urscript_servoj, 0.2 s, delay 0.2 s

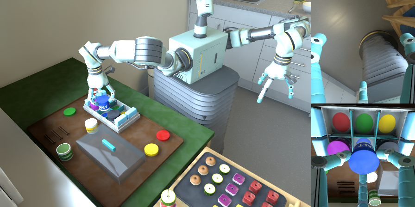R joints 140 41 54 117 32 87 9, -57 -564 895, 0 2 -100, 95 -32 -1, 53, tips 0 -33 146, 31 18 146, -30 17 146. L joints 115 11 -89 88 -106 119 -51, 452 -11 946, 0 0 -100, 0 -100 0, 142, tips 0 82 147, 71 -41 147, -71 -41 147. Torso joints 163. Base. Camera 756 -896 1547, -60 48 -63, 64 77 -2
servoj([2.4516, 0.7081, 0.9473, 2.0483, 0.5498, 1.5180, 0.1561]) # right
rq_move(159) # right
set_thumb([0.000, -0.033, 0.146]) # right
set_index([0.031, 0.018, 0.146]) # right
set_middle([-0.030, 0.017, 0.146]) # right
servoj([2.0028, 0.1883, -1.5484, 1.5426, -1.8495, 2.0715, -0.8886]) # left
rq_move(0) # left
set_thumb([0.000, 0.082, 0.147]) # left
set_index([0.071, -0.041, 0.147]) # left
set_middle([-0.071, -0.041, 0.147]) # left
set_torso([0.163])
set_base([0.000, 0.000, 0.0000])

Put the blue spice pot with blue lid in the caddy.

servoj([2.3903, 0.7835, 1.0672, 2.0983, 0.6941, 1.4288, 0.1307]) # right
rq_move(186) # right
set_thumb([0.000, -0.023, 0.143]) # right
set_index([0.019, 0.010, 0.142]) # right
set_middle([-0.018, 0.010, 0.142]) # right
servoj([2.0028, 0.1892, -1.5482, 1.5435, -1.8495, 2.0715, -0.8885]) # left
set_base([0.000, 0.000, 0.0001])
